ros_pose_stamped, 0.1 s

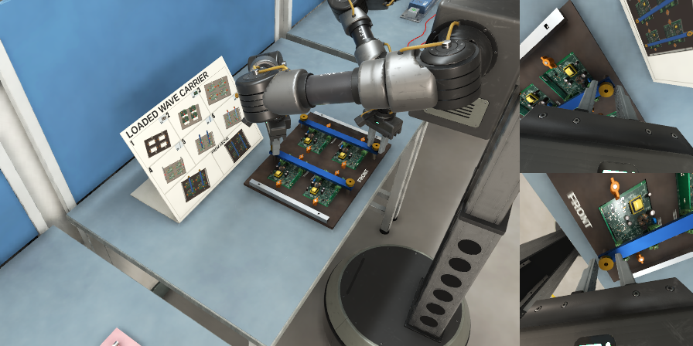R 226 -40 63, -1 0 -100, 95 -32 0, 32. L 496 112 63, -1 0 -100, 64 -77 0, 32. Base. Camera 19 1041 1049, 34 -60 -73, -87 -49 -1
right_pose: {position: {x: 0.2257, y: -0.0405, z: 0.0627}, orientation: {x: -0.813, y: -0.582, z: 0.003, w: 0.001}}
right_gripper: {position: 0.0323}
left_pose: {position: {x: 0.4958, y: 0.1118, z: 0.0630}, orientation: {x: 0.941, y: 0.338, z: -0.006, w: 0.001}}
left_gripper: {position: 0.0319}
base: {forward: 0.0000, left: 0.0000, turn_left: 0.000}

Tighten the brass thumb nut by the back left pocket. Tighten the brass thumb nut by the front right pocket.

right_pose: {position: {x: 0.2259, y: -0.0404, z: 0.0626}, orientation: {x: -0.625, y: -0.781, z: 0.003, w: 0.004}}
left_pose: {position: {x: 0.4958, y: 0.1119, z: 0.0639}, orientation: {x: 0.819, y: 0.573, z: -0.001, w: 0.001}}
